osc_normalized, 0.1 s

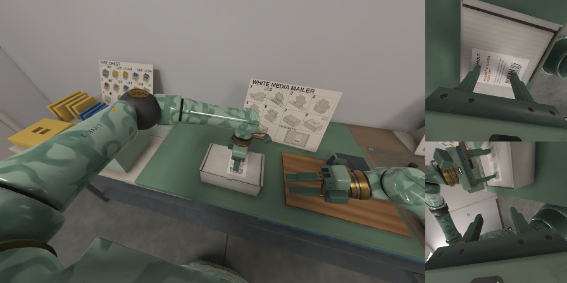R 382 -158 1034, 1 89 -45, 0 -45 -89, 60. L 495 7 949, 2 0 -100, -100 4 -2, 66. Base. Head 14 46. Camera 130 19 1423, 68 17 -72, 25 -97 0

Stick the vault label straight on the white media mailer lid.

[0.000, 0.000, 0.000, 0.000, 0.000, 0.000, -0.09, -0.008, -0.071, -0.001, 0.000, 0.000, 0.000, -0.19, 0.000, 0.000, 0.000, 0.000, 0.000]
